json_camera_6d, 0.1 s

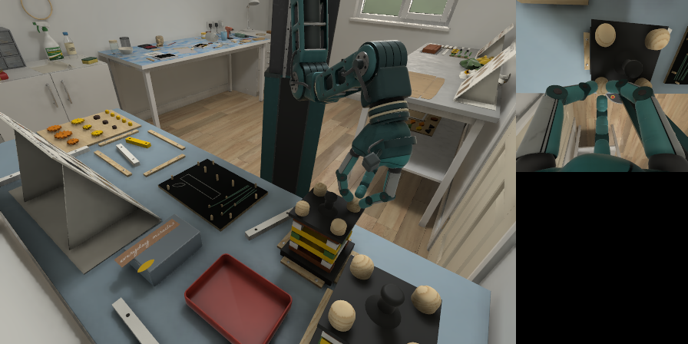R 197 47 522, -15 81 56, -43 -57 70, 16, tips 0 -16 151, 14 8 153, -15 9 153. Base. Camera 501, 3 -81 -58
{"arm": {"position": [0.197, 0.047, 0.522], "rotation": [-0.889, 0.139, -0.437, -0.432, -0.568, 0.700], "gripper": 0.016, "thumb": [0.000, -0.016, 0.151], "index": [0.014, 0.008, 0.153], "middle": [-0.015, 0.009, 0.153]}, "base": [0.000, 0.000, 0.000]}

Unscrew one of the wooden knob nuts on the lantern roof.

{"arm": {"position": [0.196, 0.054, 0.528], "rotation": [-0.852, 0.182, -0.490, -0.500, -0.557, 0.663], "gripper": 0.016, "thumb": [0.000, -0.016, 0.152], "index": [0.013, 0.008, 0.153], "middle": [-0.015, 0.008, 0.153]}, "base": [0.000, 0.000, 0.000]}
